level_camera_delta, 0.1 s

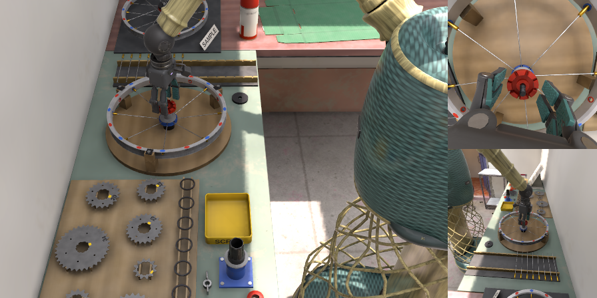R -182 1011 1190, 0 100 0, -37 0 -93, 71. Base. Camera 1130, 0 72 70, 100 0 0

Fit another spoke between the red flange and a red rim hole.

R501475508500504500496
